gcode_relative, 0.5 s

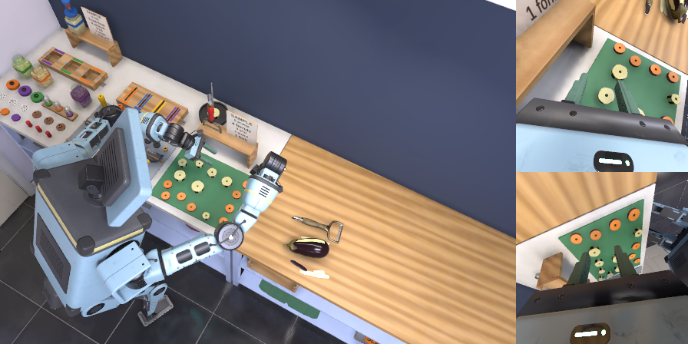R 611 -204 181, -26 26 -93, -94 -30 18, 44. L 585 39 108, 48 -59 -65, -78 -63 0, 50. Base. Camera 100 -737 1612, 35 34 -87, 77 -64 5

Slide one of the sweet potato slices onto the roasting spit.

T2 G91 G1 X42.2 Y-105.8 Z-28.9 A0.0 B-0.2 C-5.0 S49.9
